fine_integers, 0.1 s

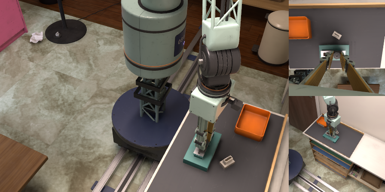R 423 -514 93, 1 0 -100, -15 -99 0, 30. Base. Camera 546 -1182 976, -31 62 -72, 90 44 -1
42275,-51367,9322,-31310,2424,-82,3033,0,0,0

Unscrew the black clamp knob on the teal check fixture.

42272,-51365,9419,-31290,-3051,33,146,2,-20,1
